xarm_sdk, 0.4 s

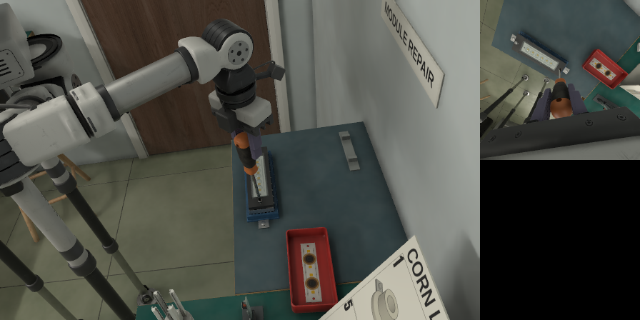R 545 -321 212, 0 0 -100, 36 -93 0, 31. Camera 358 -880 759, 20 69 -70, 89 -43 -16
arm.set_servo_cartesian([545.2, -321.1, 212.3, 180.0, -0.2, 21.1])
arm.set_gripper_position(243)

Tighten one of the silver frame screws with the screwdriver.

arm.set_servo_cartesian([545.0, -318.1, 210.3, 180.2, 0.5, -30.9])
arm.set_gripper_position(169)
